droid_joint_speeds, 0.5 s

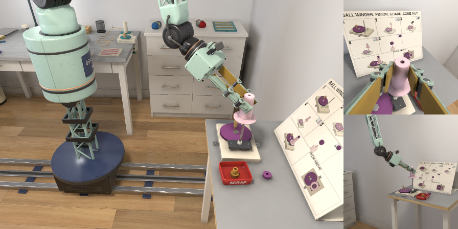R joints 30 52 116 0 -44 0, 867 -481 1008, 72 -41 -56, -50 -87 0, 37. Torso joints 255. Camera 646 -1202 1457, -4 82 -58, 100 5 0

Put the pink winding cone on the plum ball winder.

[0.00, 0.02, -0.01, 0.00, -0.01, 0.00, 1.00, 0.000]
